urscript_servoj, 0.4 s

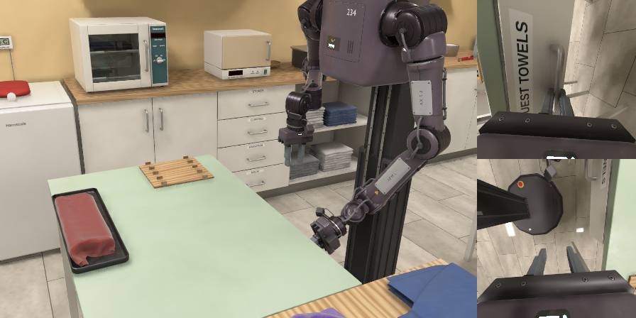R joints -33 32 -43 130 33 -85 -70, 184 -125 883, 0 0 -100, 100 -1 0, 40. L joints -10 14 -70 52 59 -1 -41, 306 129 693, 87 0 -49, -49 0 -87, 11. Torso joints 866. Base. Camera 1023 1096 1482, -42 -83 -38, -89 45 2
servoj([-0.5698, 0.5601, -0.7556, 2.2746, 0.5725, -1.4871, -1.2303]) # right
rq_move(162) # right
servoj([-0.1659, 0.2400, -1.2285, 0.8995, 1.0345, -0.0088, -0.7127]) # left
rq_move(230) # left
set_torso([0.866])
set_base([0.000, 0.000, 0.0000])

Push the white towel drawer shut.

servoj([-0.5697, 0.5577, -0.7538, 2.2736, 0.5720, -1.4882, -1.2322]) # right
servoj([-0.1441, 0.2334, -1.2201, 0.8865, 1.0253, -0.0066, -0.7136]) # left
rq_move(255) # left
set_base([0.000, 0.000, 0.0005])
